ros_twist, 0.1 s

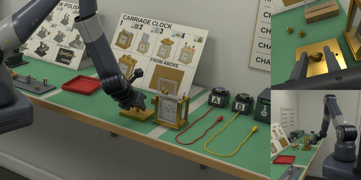R 503 -233 38, 74 21 -64, 28 -96 0, 35. Camera -561 -1279 697, 66 66 -37, 72 -69 6

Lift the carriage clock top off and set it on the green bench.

twist: {linear: {x: 0.003, y: 0.002, z: 0.001}, angular: {x: 0.00, y: 0.00, z: 0.00}}
gripper: {position: 0.037}
